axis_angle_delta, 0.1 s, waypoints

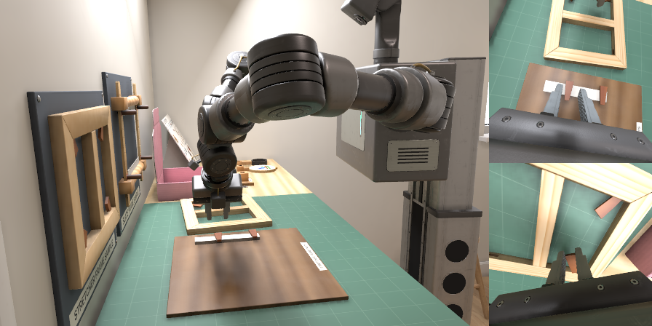R 494 -174 45, -13 -12 -98, 67 -74 0, 18. L 497 129 86, 6 -57 -82, -99 -11 0, 29. Base. Camera 434 1032 388, -1 -98 -19, -100 1 -3

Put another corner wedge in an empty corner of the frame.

right position: 0.0 -0.4 -1.1; rotation: -0.02 0.04 -1.00 2.0; gripper: 0.0
left position: 0.0 0.0 0.0
base: 0.0 0.0 0.0
